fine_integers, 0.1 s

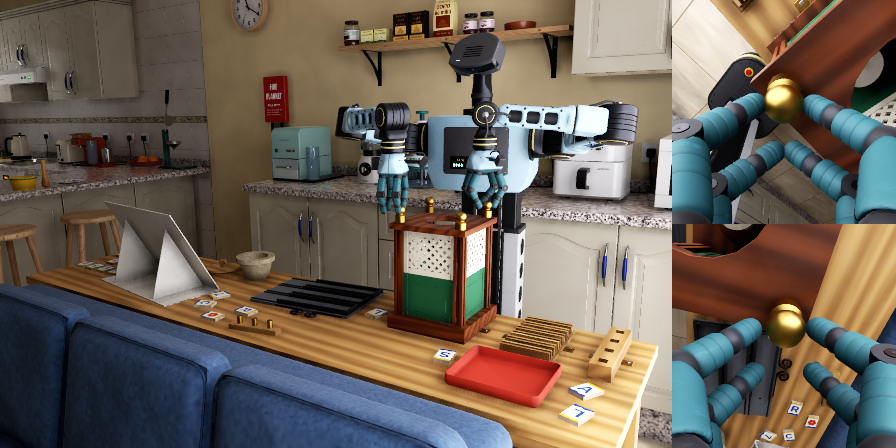R 545 -84 305, 0 1 -100, 99 14 0, 29, tips 18 -22 131, 19 23 131, -19 22 131, -19 -23 131. L 392 99 303, 0 0 -100, 66 -75 0, 24, tips 18 20 130, 19 -20 131, -19 -7 127, -19 8 127. Base. Camera 1854 474 556, -86 -47 -20, -48 88 -2
54547,-8414,30452,-20601,-23648,-33,2900,1842,-2246,13055,1857,2275,13087,-1857,2235,13068,-1857,-2279,13089,39163,9921,30288,29379,11109,34,2361,1820,1992,13047,1857,-1989,13123,-1857,-658,12712,-1857,761,12734,0,0,0

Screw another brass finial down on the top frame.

55364,-8104,30389,-14626,-27730,1,796,1842,-1646,12855,1857,1175,12787,-1857,1235,12768,-1857,-1179,12789,39054,10124,30212,30008,9318,10,3730,1820,2892,13047,1857,-2789,13123,-1857,-2058,12912,-1857,2061,12934,-8,14,0
